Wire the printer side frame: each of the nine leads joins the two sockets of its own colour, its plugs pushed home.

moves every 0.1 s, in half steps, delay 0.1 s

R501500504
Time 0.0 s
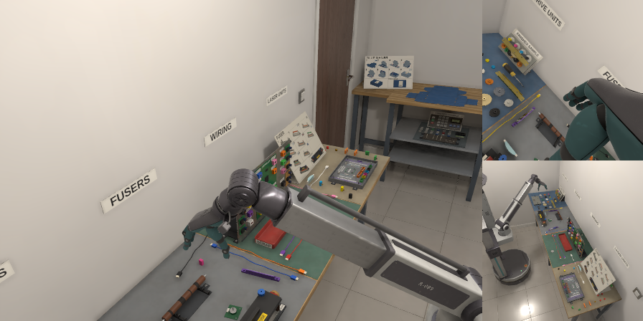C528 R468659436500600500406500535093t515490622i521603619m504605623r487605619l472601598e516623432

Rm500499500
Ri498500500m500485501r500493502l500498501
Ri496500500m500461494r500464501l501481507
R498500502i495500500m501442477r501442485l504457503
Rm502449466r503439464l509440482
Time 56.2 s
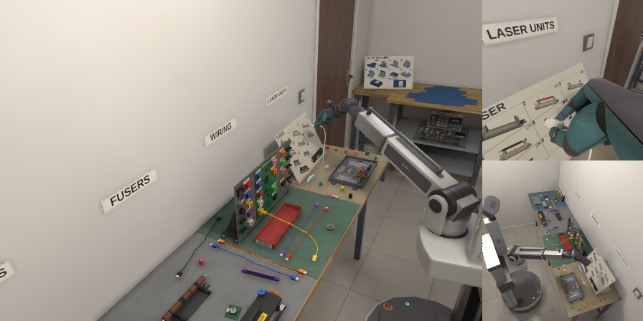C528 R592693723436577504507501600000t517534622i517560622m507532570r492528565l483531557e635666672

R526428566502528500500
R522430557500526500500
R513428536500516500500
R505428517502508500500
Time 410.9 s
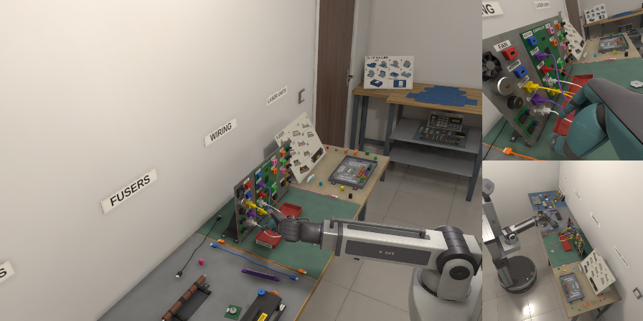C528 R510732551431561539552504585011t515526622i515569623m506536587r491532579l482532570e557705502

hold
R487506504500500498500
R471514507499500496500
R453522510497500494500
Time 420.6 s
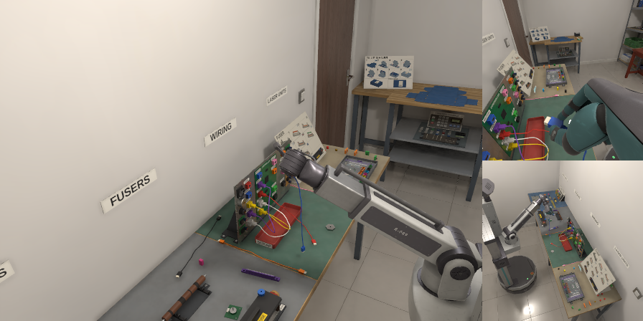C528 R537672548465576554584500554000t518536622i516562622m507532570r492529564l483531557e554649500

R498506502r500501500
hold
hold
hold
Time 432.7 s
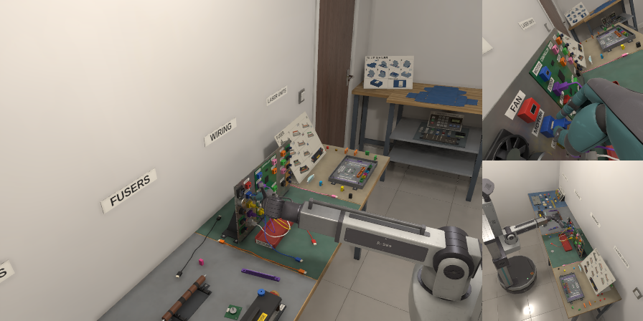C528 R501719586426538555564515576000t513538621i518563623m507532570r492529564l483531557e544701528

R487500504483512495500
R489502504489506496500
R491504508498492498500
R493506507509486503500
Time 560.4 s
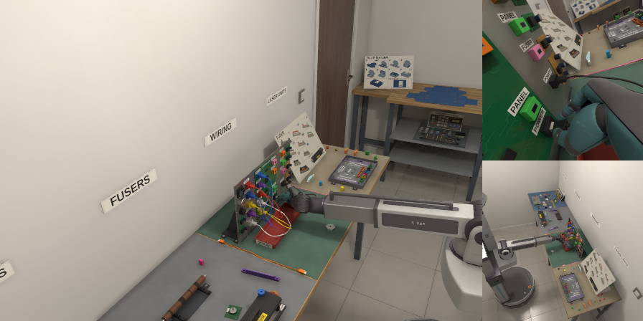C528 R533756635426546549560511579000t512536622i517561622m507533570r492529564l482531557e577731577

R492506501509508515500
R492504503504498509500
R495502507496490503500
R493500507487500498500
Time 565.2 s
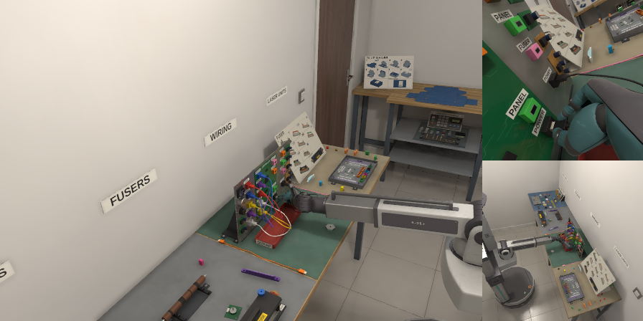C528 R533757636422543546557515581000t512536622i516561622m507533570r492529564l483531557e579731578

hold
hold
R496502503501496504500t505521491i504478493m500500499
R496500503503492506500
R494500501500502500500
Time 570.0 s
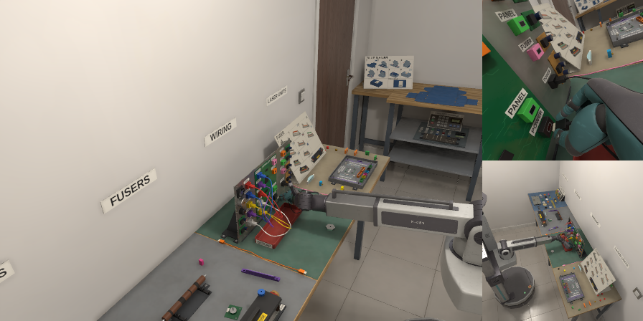C528 R535756635426550545558512581000t510535622i518560622m507533570r492529564l483531557e579729578

R519496491498506476500i500492498m500500503l501500503
R511496496499504484500m500500503r499500501
R506498499499502492500t503509497i501492498m500500503r500500501l501500503
R502500500499500496500m499500503r500500501l501500503
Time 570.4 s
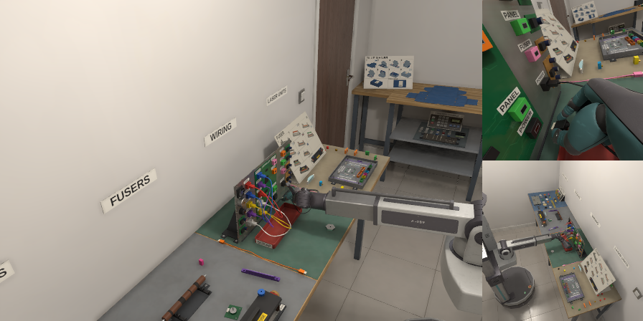C528 R539756633436561547562504579000t513535623i516561622m507533573r492529566l483531559e578725576

Rr500500501
hold
R502502502
R514502499500504498500
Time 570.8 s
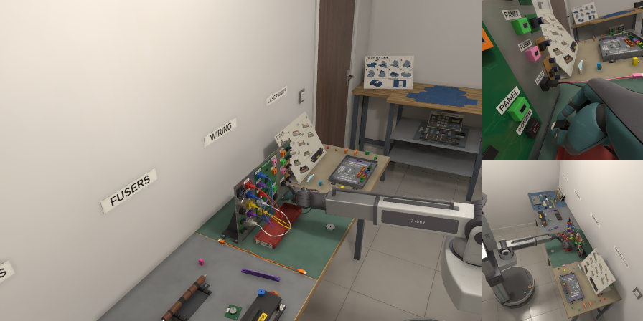C528 R539756633437562547561503579000t514535623i516561622m506533575r492529568l483531560e578725576

R528500497499508496500
R543500492499514494500t502509497m500501501l501500502
R555500492497516492500
R560504493496518491500
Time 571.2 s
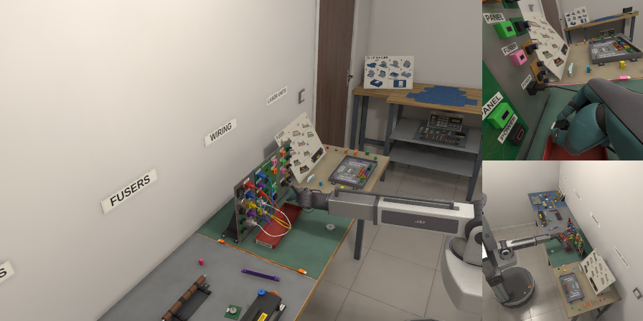C528 R548756632443565551568502573000t514535623i516561622m506533576r492529568l483530561e582724573

R558510498494520491500t502511497i501490498m500500499l501501500
R557516502492520491500t502512496i501489497m500499498r500500497l501501499
R556520506492520491500t503513496i502487497m501499496r500500496l501500498
R556524508493520493500t503514495i502486496m501499496l501500498
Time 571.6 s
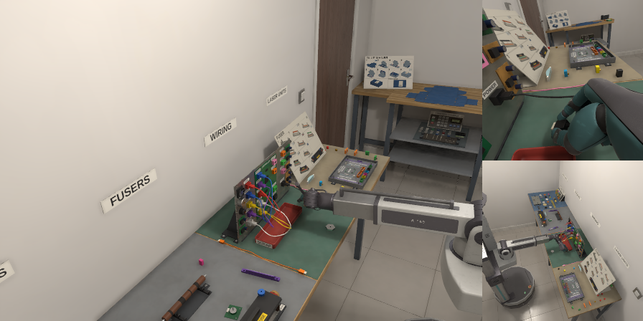C528 R562759632455570555578500562000t513535623i516561622m507533574r492529567l483531560e586724574

R552526509491520494500t503516494i502485496r499500496
R544528508491518494500t503515495i502487497m500500498l500500499
R534532508495514495500t503516494i502485496m500500498
R519534505497508496500t503514495i502488497
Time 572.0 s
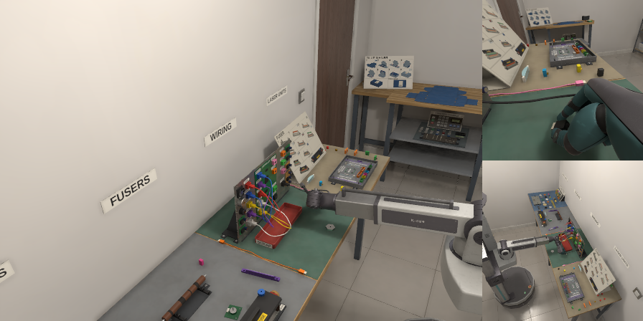C528 R572765633465575557585500552000t513535623i516560622m507532571r492529564l482531557e589727576

R506532501t502511497i501492498r500500499
R500524500t502510497i501493498m500500503r500500501l501500502
R498514500m500501504r500500502l501500503
R496510503m500501504l501500504
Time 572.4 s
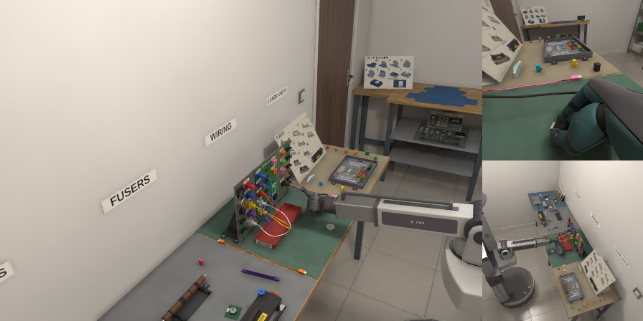C528 R573770633467575557586500551000t515534623i516560622m507533572r492529566l482530558e589731577

Rt501512496i501491498
Rt501513496i502490498m499500500r500500498l501501500
Rt501514495i502488497m500499498r500500497l501501499
Rl501500499
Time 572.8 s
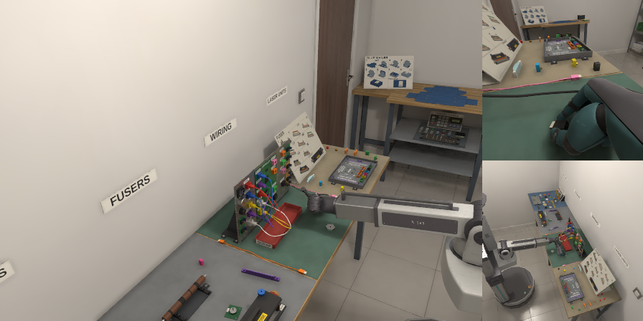C528 R573770633467575557586500551000t515535623i516560622m507533574r492529566l482531559e589731577

Rt501510496i501492498m500500502r500500501l501500502
Rt500501498i499500500m499502509r499501507l500501508
Rt500495499i499505500m499502512r499501506l500502510
Rt500495500i499505501m500503510l500501509
Rt499494501i499504501m500503506r500500505l500501505
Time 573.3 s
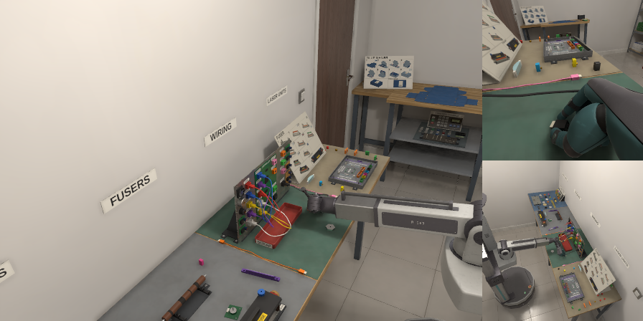C528 R573770633467575557586500551000t515534621i516563622m506534581r492530572l482531565e589732577

Rt499494501m500502503r500501505l500501504
Rt499493501r500501503
Ri500499500r500501502
Rt498493502i500499500
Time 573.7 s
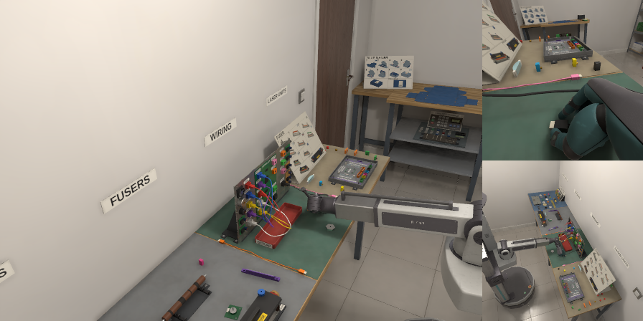C528 R573771633467575557586500551005t516531621i515566623m506536587r492532578l481532571e589732577

Rt498493502
hold
Rt497493502
R498504500500498500500t497492502
R500506498500490500500
R503506495500480500500
R505508493500474500500t495492502
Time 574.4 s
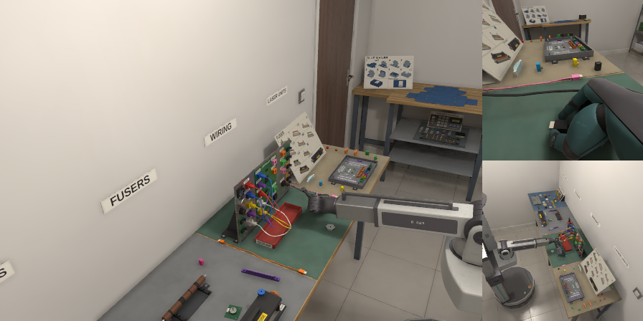C528 R573771633465575556585500553005t517530622i515566623m506536587r492532578l481532571e591732576

R506508491500474500500
R503508493498482498500t492494501
Ri499500500
Rt490496500
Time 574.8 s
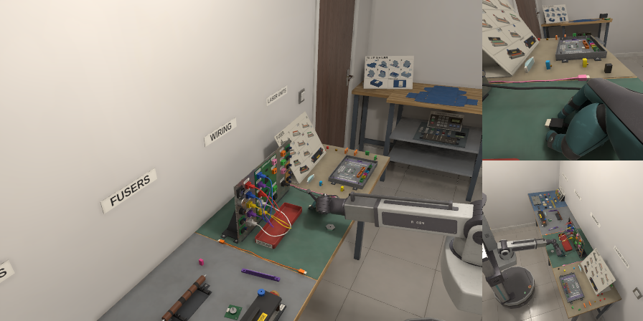C528 R574771632456575549574500567009t519527623i516566623m506536587r492532578l481532571e599732575

hold
Rt489497500
R500508500500496500500t488497500
R502510500500490500500t487498500i498499500
R502510500498486498500
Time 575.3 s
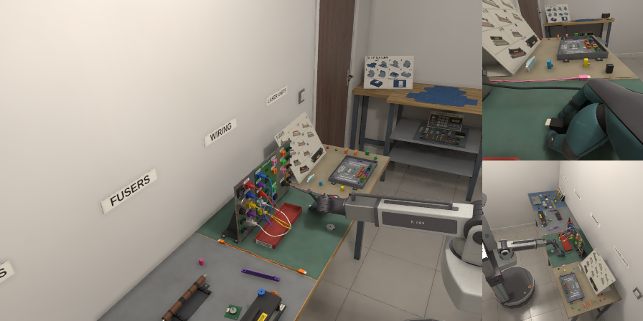C528 R574771632455575549573500568009t519527623i516566623m506536587r492532578l481532571e601732574

R502510502498486498500t491501500i499498500
Rt495506499i501495499
Rt496507499i501495499
Rt496508499i500496500
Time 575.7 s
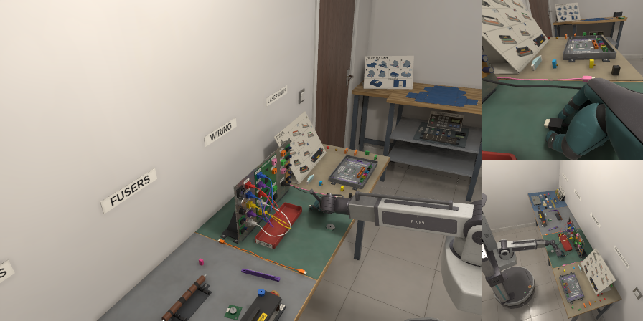C528 R575771632451575545568500573009t519527623i516566623m506536587r492532578l481532571e603732574

Rt495508499i499498500
Rt495509499
R498510502i500495499
Rt495509498
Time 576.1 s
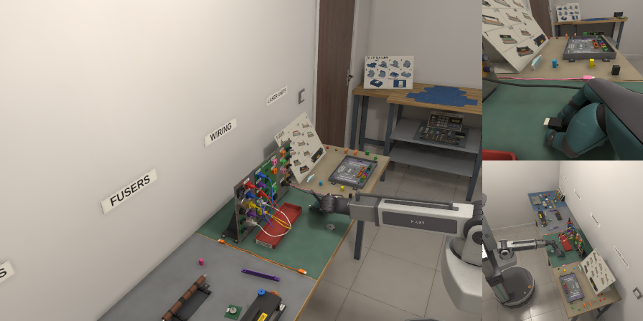C528 R575771631451575545568500574007t520529624i516566623m506536587r492532578l481532571e604732574

Rt495510498
Ri500497500
Rt495509498i499499500
Ri499498500
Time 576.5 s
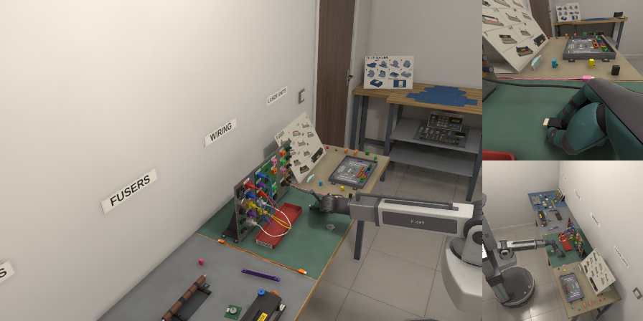C528 R575771631451575545568500573002t520533623i516565623m506536587r492532578l481532571e604732574

Rt495508498i500496499
Ri500495499
Rt495507499i500496500
Rt495505498i499499500r500500499
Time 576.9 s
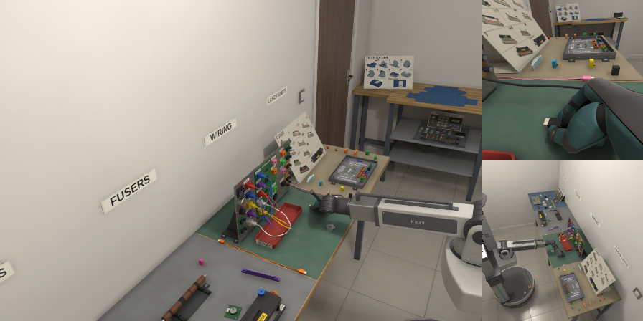C528 R575771631452575545568500573000t520535623i516565623m506536587r492532578l481532571e603732574

Rt496512495i500492498m500499497r500499497l501499498
Rt497519492i501484496m500498496r500499496l502499496
Rt498519492i502483496m500498496r500499496
Rm500498496r500499496l502500496
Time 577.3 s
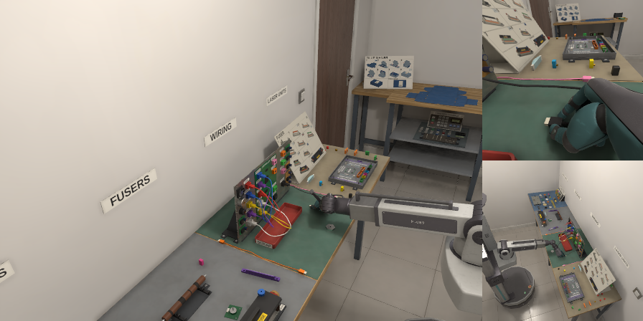C528 R575771632452575545568500573000t519539622i516565623m506535584r492531576l482531568e603732574

R496508501m500498496r500499496l502499496
R494496503m500499496r500499496l501499496
R492480501m500499496r500499496l501499496
R492458499t499515494i502486497m500499496r500499496l501499496
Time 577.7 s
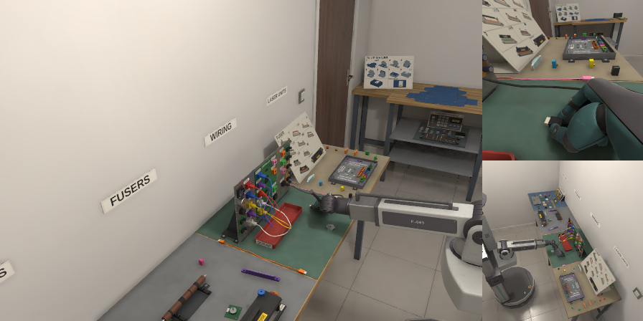C528 R575770632452575545568500573000t518539622i516564623m506533579r492530572l483530563e603730574

R494448499t499510496i501491498m501499496r500499496l501500497
R494456499t499509497i501493499m501499496r500499496
R494474499m500500496r500500496l500501499
R496488501t499509497
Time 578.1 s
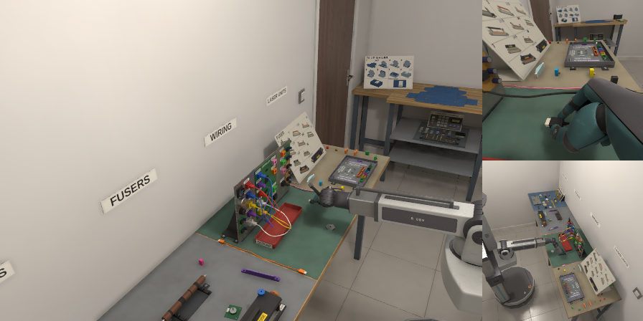C528 R574761631452576544568500573000t517539622i516565623m507532575r492528568l484530559e602723574

hold
hold
hold
hold
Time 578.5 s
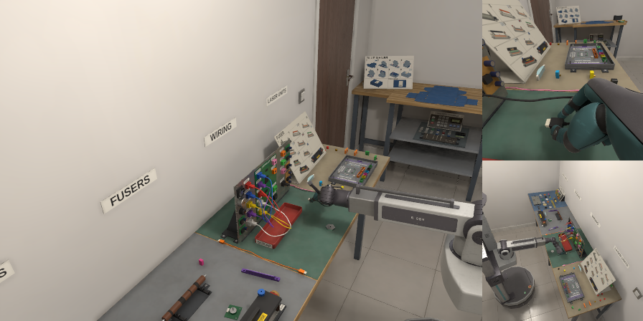C528 R573760631452575545568500573000t516538623i516565623m507533572r492529566l483531558e602722574

hold
R498502500
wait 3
R484498501500498500500t500511496i501491498r499501498
R465494500500496498500
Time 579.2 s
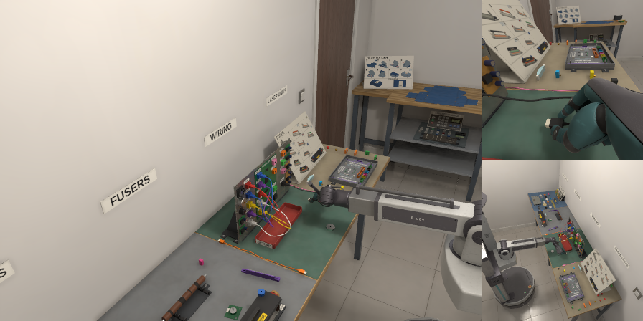C528 R573760631452575545568500574000t516538623i516565623m507533572r492529566l483531558e602722574

R443490500500494498500m500500499
R427486499498494500500r500500498
R416484499498492500500
R414484499500492498500t501511496i501490498m500500499l501500500
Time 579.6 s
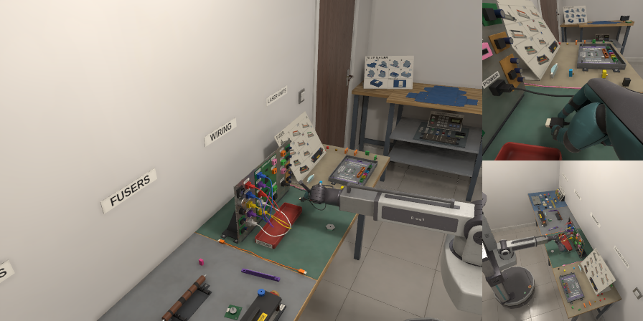C528 R559757631450576542565500576000t515539622i516565623m507533572r492529565l483531558e592720575

R421490504500494498500t501513495i502488498r500500498
R430496507500494500500t501515494i502486497m500500499
R441500513t501516493i502483496m500500499
R452504515t501514494i502486497r499500498
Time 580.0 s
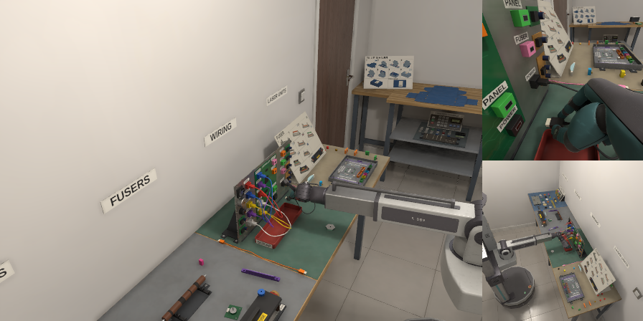C528 R542755632449577539561500579000t516539622i516565623m507533571r492529565l483531557e575718578

R464506513t500509496i501491498m500500499
R475504511
R487502506r500500498
Rl500500501
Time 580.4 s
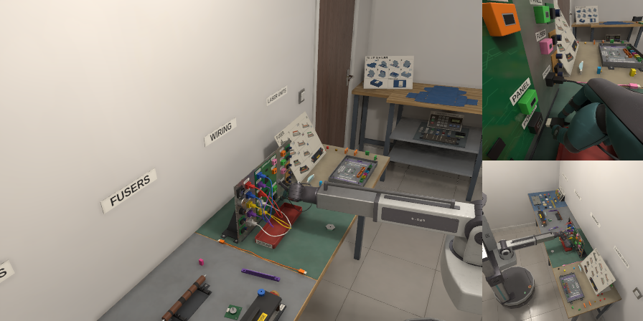C528 R536756634449577539561500579000t515539622i515565623m507533570r492529565l483531557e569719580

hold
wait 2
R490500500503504508500
R484500499506508513500
R486502501
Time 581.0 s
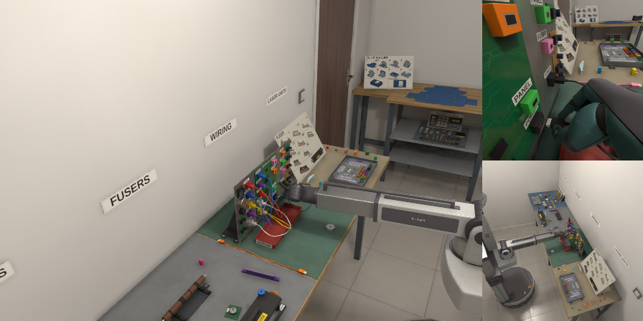C528 R534756634447574542562501578000t515539622i515565623m507533570r492529564l483531557e568721579

R492502503502502502500
R494500503500502500500
hold
R494500503501500496500t502510497i502488498l501500500
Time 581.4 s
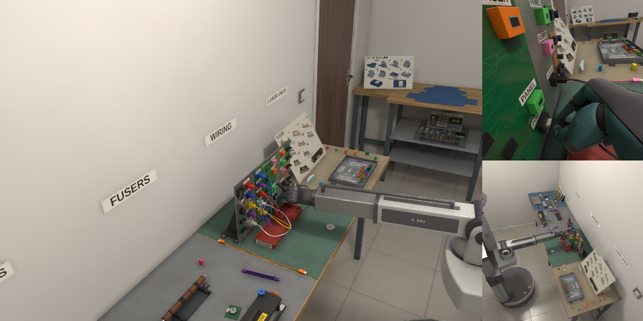C528 R533756634447572544564501576000t514539622i515566623m507533570r492529564l483531557e566721579

R494500503501498494500t502512496i502486497
R497502505500494500500t503514495i503484497
R501504506497492507500t503516494i502482496
R501504504497498515500t504518492i503481495
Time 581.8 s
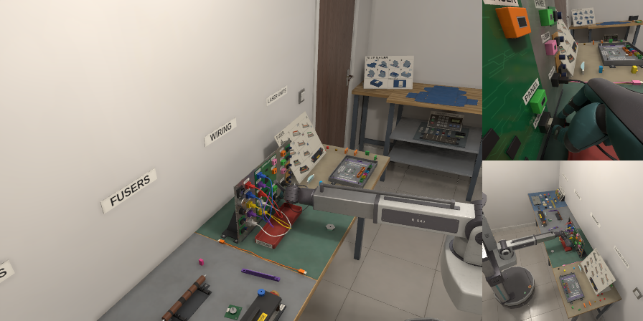C528 R532756635447573543563499578000t514539622i516565623m507533570r492529564l483530557e566721579

R498504500497506517500t504521491i503480495
R496504501499510508500
R494502499500510498500
R494500501502502489500
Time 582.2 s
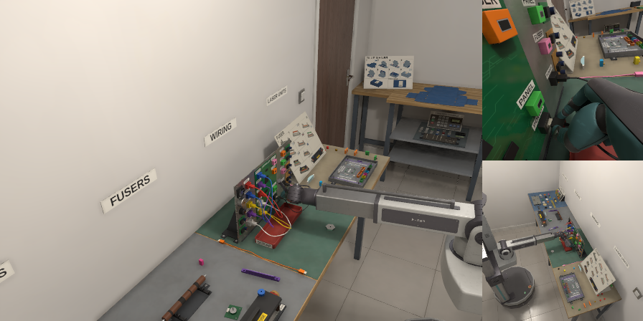C528 R533756635443569544565506575000t515539622i516564623m507533570r492529564l483530557e567721579

R494500503503494485500
R497502505503494493500
R497502505501498504500
R496502503499500506500
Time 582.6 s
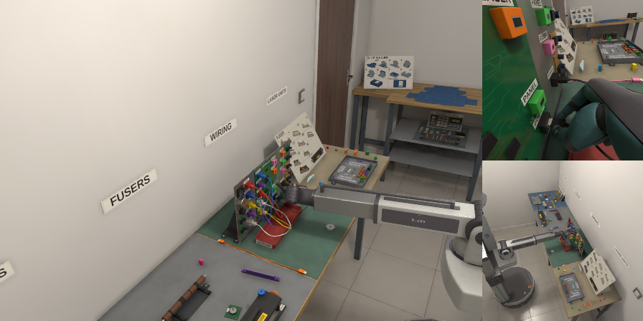C528 R533756635446571545564501577000t515539622i516564622m507533570r492529564l483530557e567721579

R496504503
hold
hold
R498502502500492502500
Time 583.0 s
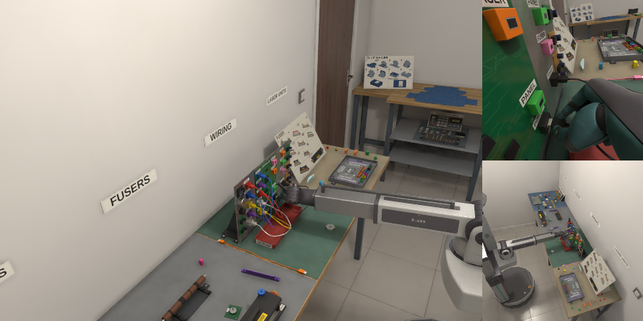C528 R533756635445570545564502576000t514539622i516564622m507533570r492529564l483530557e567722579

R498502502503486504500
R498504500509494506500
R496504499512502508500
R496504503505496507500t505521491i502481495
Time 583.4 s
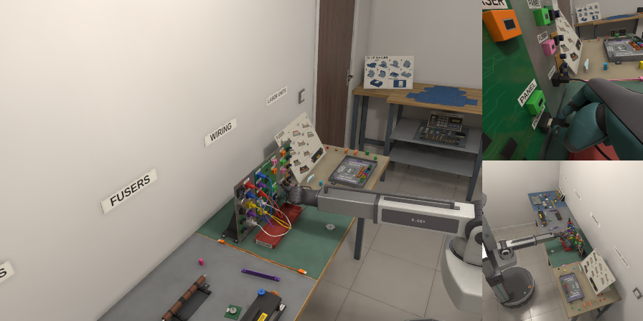C528 R533756635441567544561502580000t515539622i516564622m507533570r492529564l483530557e570723579

R497502507495488505500
R495498507486492499500
R493496505484502491500
R492500503495508493500
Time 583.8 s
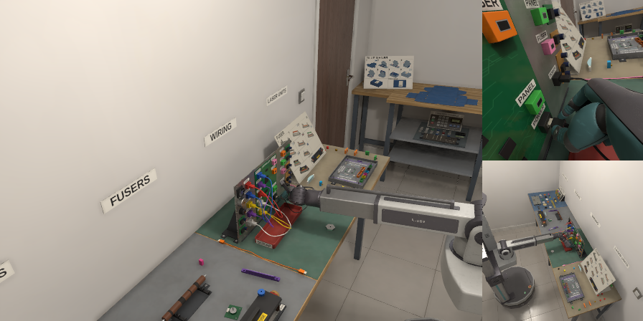C528 R533756635438568539558506581000t515538623i516563622m507533570r492529564l483530557e571721580

R492504501508508497500
R494504503509500503500
R495504505503494506500
hold
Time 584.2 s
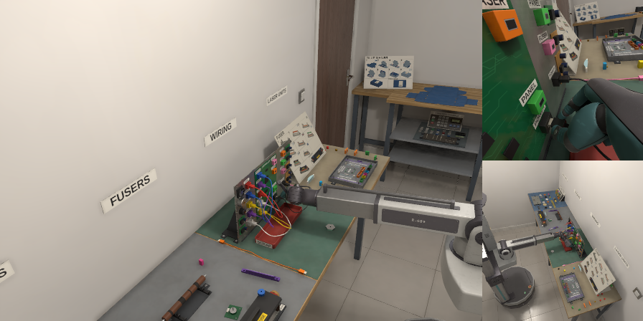C528 R533756635440568543560503580000t515538623i516563622m507533570r492529564l483530557e571723579

hold
hold
R497504507507488507500
R499506506514480512500
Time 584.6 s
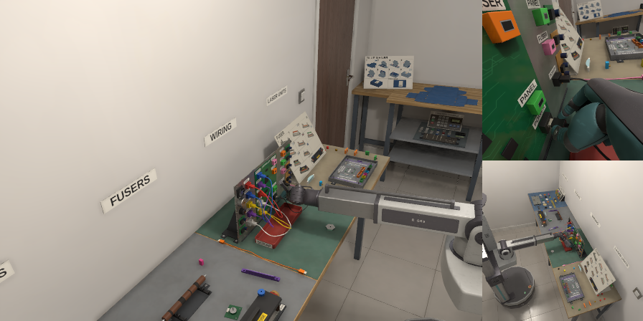C528 R533756635439567542559504581000t515538623i516563622m507533570r492529564l483530557e571723579

R499506504513484514500
R496506503511494516500
R496506503509498519500
R494506503509498517500
